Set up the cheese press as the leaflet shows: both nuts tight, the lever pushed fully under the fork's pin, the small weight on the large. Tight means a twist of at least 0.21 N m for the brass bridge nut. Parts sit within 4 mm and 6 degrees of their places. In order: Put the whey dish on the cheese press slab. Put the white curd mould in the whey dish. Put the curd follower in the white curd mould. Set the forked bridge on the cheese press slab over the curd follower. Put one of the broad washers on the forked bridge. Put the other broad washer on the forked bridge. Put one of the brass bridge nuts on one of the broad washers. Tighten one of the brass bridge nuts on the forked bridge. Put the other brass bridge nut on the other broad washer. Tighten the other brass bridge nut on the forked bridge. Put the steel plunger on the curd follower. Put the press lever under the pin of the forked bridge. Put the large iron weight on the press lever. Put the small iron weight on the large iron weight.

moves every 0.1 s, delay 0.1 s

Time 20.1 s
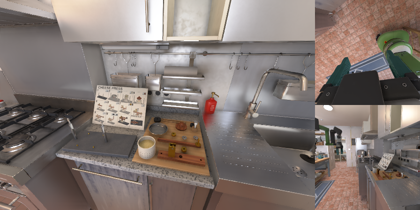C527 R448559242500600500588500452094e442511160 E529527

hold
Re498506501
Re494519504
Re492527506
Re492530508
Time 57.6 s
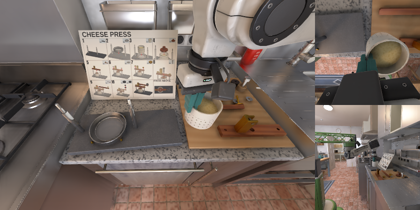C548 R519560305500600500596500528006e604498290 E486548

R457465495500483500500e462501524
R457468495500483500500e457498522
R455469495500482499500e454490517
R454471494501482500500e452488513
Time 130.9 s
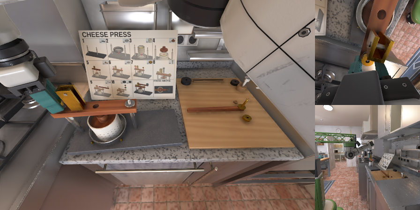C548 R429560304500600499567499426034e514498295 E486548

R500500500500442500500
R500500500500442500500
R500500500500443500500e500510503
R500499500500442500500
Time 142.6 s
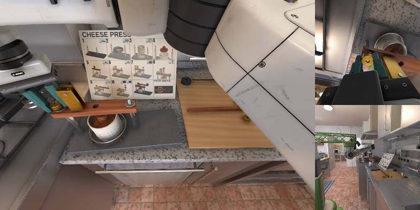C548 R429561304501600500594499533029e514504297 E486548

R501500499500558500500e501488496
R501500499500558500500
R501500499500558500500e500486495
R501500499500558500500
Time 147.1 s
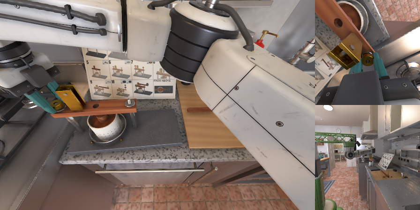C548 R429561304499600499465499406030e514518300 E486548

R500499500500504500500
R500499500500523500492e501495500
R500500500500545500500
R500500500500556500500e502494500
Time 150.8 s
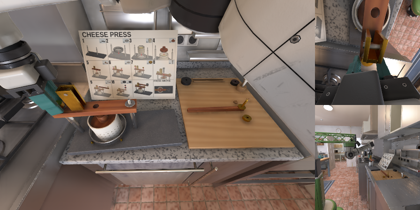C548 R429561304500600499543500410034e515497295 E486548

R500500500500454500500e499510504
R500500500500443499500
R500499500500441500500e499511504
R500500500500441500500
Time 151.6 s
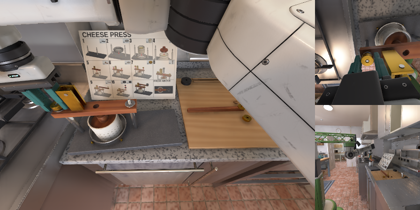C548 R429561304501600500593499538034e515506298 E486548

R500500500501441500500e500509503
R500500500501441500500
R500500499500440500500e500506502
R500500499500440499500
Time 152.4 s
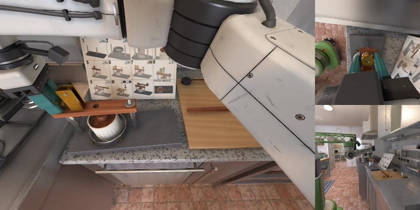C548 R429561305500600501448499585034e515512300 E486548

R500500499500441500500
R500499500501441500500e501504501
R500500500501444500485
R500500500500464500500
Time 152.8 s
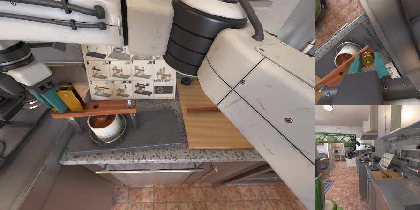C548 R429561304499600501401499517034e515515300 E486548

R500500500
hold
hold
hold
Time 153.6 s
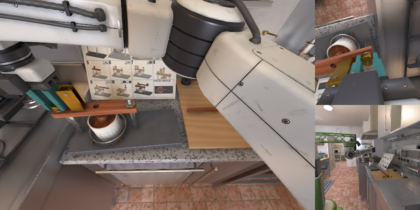C548 R429561304499600501402499518027e515514300 E486548

R501499500500561500500e500493499
R501499500500561500500
R501499500500561500500e500490498
R501499500500561500500
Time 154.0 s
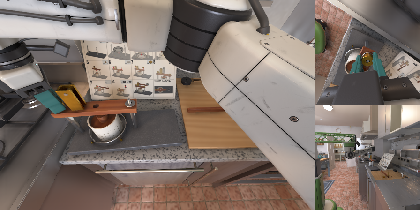C548 R429561304500600501450499587027e515511299 E486548

R501499500500561500500
R501499500500561500500e501491498
R501499500500562500500
R501499500500562500500e501489497
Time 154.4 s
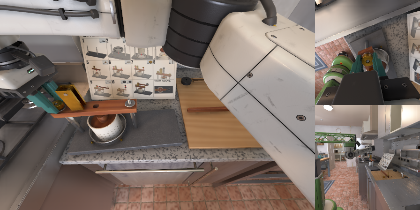C548 R429561304501600501535499594027e514508298 E486548

R502499499500561500500
R501499499500560500500
R501499499500561500500e501489497
R501499499500561500500
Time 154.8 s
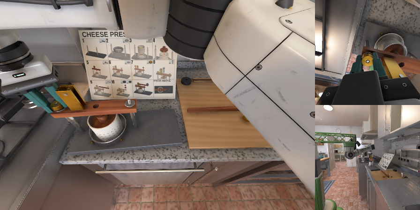C548 R429561304501600500594499533027e514505297 E486548

R501499499500557500500
R501499499500536500500e501493498
R501499499500515500500
hold
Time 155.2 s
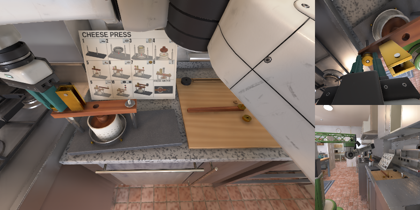C548 R429562304501600500595499470027e514502297 E486548

hold
R501499499500501500510
R501499499500501500508
hold
hold
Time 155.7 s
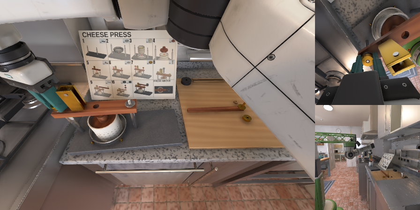C548 R429562304501600500595499469033e514502297 E486548

hold
hold
hold
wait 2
R500491500
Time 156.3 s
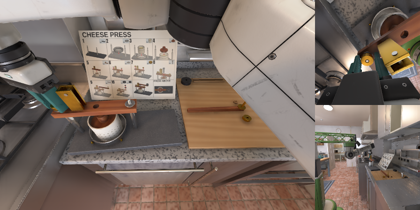C548 R429561304501600500595499468035e515502297 E486548

R500480500
R500464500
R501453500e498478490
R504450500500498500500e500476489
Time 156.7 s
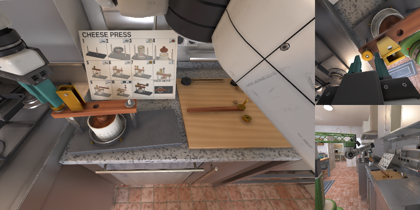C548 R429551304500600500595499468035e514496294 E486548

R509455500500495500509e504478492
R519468501500490500500
R528482502500486500500
R535497504500482499500e533506516
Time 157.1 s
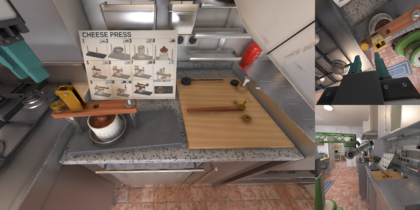C548 R435535305500600500598500478040e521489294 E486548

R537504504500481499500e536513519
R538509504499480500500e538512517
R538510503499480500500
R538512503500481499500
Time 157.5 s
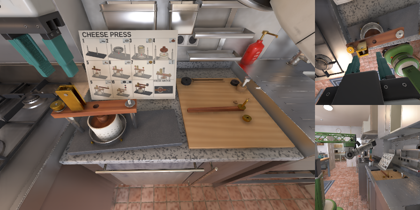C548 R450536307500600500600500507044e537493301 E486548

R537511504500481499500
R537511504500480500500
R538512504500480500500e537509506
R538512503499481499500e538504502
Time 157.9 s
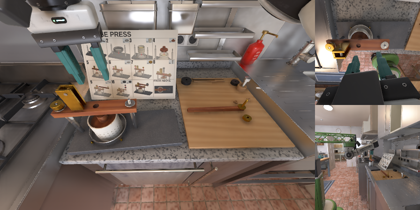C548 R466541308500600501594499535044e553498305 E486548

R538512503499481499500e537504500
R538512503500480500500e537510500
R537512504500480500500e537515500
R537512504500481500500e535516499
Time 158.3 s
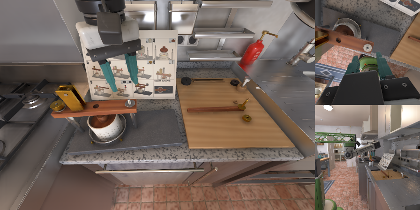C548 R482547310501600501580499560044e569502305 E486548

R537513504500481499500e535516497
R538512503500480499500e535516495
R538513503499480500500e536510491
R538513504499481500500e536509489
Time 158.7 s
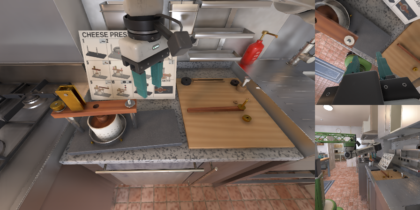C548 R498552312501600501559499581044e584508303 E486548

R538513504500481499500e534513489
R537513503500480500500e533512487
R537513503500480500500e535502482
R538513504500481500500e533503481
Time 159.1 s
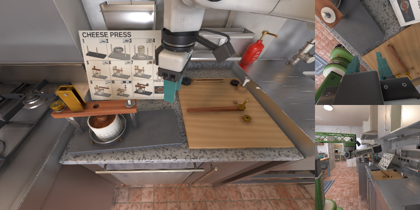C548 R514558313501600500534499594044e599512297 E486548

R538513504500481500500e531512482
R538514503500480500500e530519482
R537514503500480499500e529518481
R537514504500480499500
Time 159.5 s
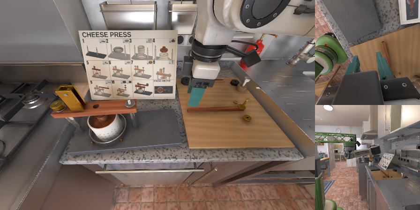C548 R530564315500600501506499600044e613518289 E486548

R537514504500480500500e526515478
R538514503500480500500e528504473
R538514503500480500500e526500472
R538514504500480500500e524507473
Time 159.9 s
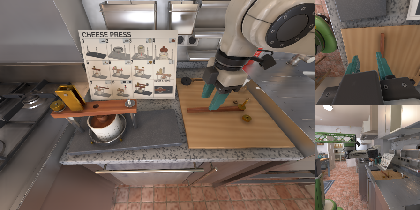C548 R546570317500600501476499597044e624522278 E486548

R537514504500481500500
R537514503500481499500
R537515503500480499500
R538515504500480500500
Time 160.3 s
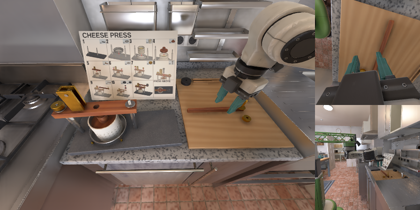C548 R562577319500600500450500587044e633529268 E486548

R538515504500480500500
R538515503500480500500e513509475
R537515503500480500500e512508476
R537514503500481500500
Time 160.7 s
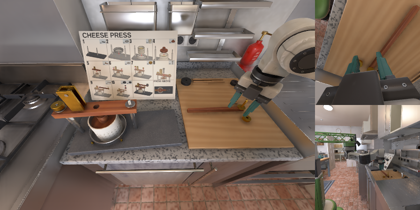C548 R578584320500600500427500568044e638535258 E486548

R534514503500482500500
R526510503500486499500
R517507502500491499500
R509503501500495500500
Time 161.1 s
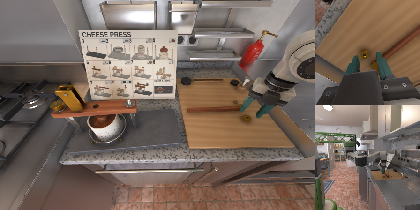C548 R591588322500600500413500550044e641537252 E486548

hold
hold
hold
hold
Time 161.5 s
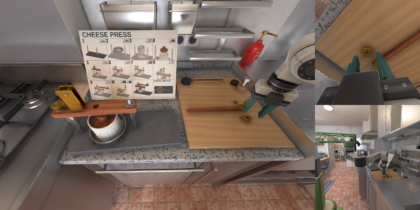C548 R592589322500600500412500547044e641537251 E486548

R500504499
R500509499501501499500
R500516499
R500519499
R500518499
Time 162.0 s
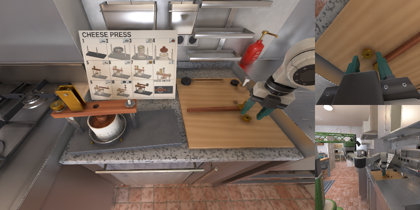C548 R592594322500600501412500548044e641541251 E486548

R500513500
R500507500
hold
hold
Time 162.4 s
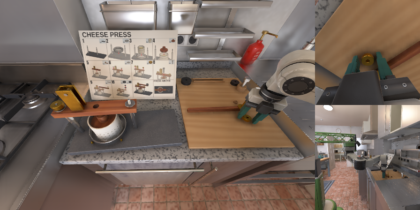C548 R592598321500600501412500548044e641543250 E486548

R500499500500500500477
hold
hold
hold
hold
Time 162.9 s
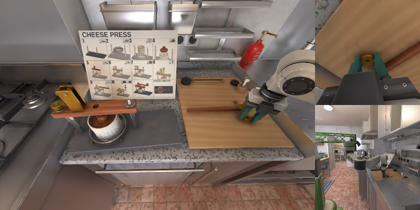C548 R592598322500600501412500548029e641543250 E486548

hold
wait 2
R499492500500499500490
R497482500e501485503
R489470499500495500500
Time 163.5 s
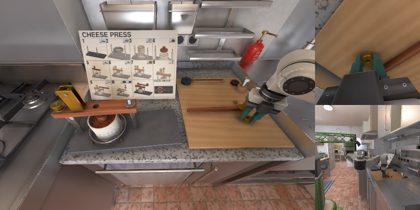C548 R592596322500600501412500547029e641541251 E486548

R480462498500491500500
R469462497500486500500
R461469496499483500500
R457477495499482500500
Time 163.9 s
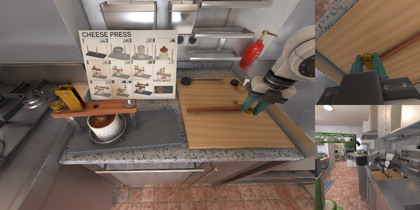C548 R582581321501600501406500533029e638532258 E486548

R457482495500481501500e486487526
R457485496500481501500e485487526
R456486496500481500500
R456487496500481500500
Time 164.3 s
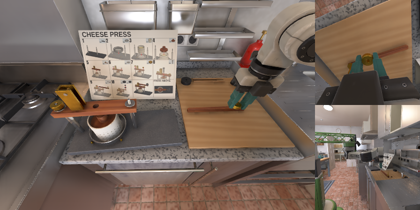C548 R564574319500600501400500506029e631526270 E486548

R457486496500481500500
R457486496500481501500
R457486496500481501500e474489528
R457486495500482500500e471486528
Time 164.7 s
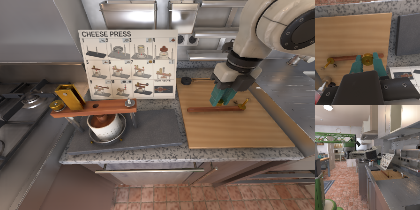C548 R545568317500600501402500478029e621523282 E486548

R457486496500482500500e468487528
R457487496500481500500
R457486496500481500500e467483523
R457486495500481500500e466474519
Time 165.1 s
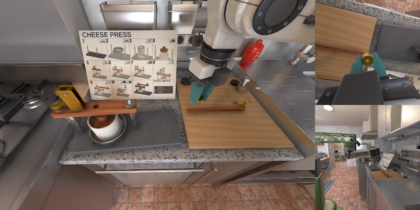C548 R527563315500600501412500452029e607517293 E486548

R457486495500481501500e465477517
R457486496500481501500
R457486496500481500500
R457486496500481500500
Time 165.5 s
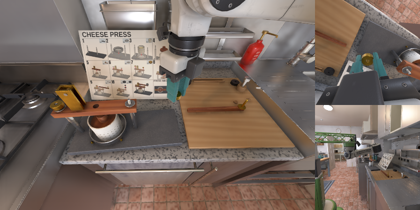C548 R509557313500600501429500430029e591510301 E486548

R457486495500482500500e459493514
R457486495500482501500e459491511
R458488496501482500500e459493509
R463495497501483500500e463500508
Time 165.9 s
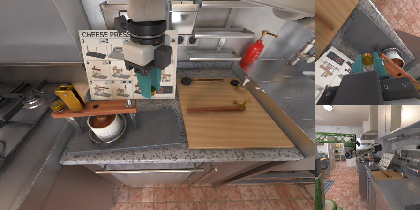C548 R490551310500600500450500413029e573508306 E486548

R469503497500486500500e471504506
R481510498500492501500
R491513499500496501500
R498509500
